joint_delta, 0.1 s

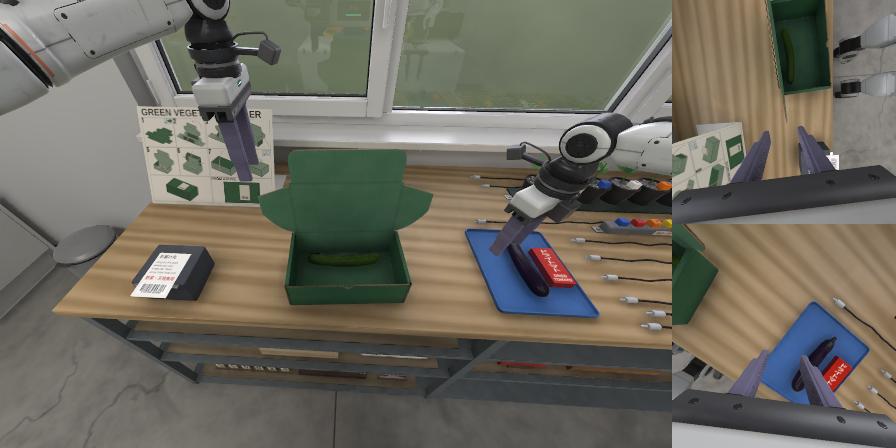R joints 109 58 -120 89 96 -73 2, 511 -388 119, 8 -4 -100, 44 -89 7, 58. L joints 106 22 -93 57 101 -100 -52, 584 177 273, 0 0 -100, -100 -2 0, 50. Torso joints 331. Base. Head 0 45. Camera 151 0 542, 71 0 -71, 0 -100 0

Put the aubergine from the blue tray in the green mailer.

R480501498372543479527500 L500499500499500499499500 B500500500 E501500
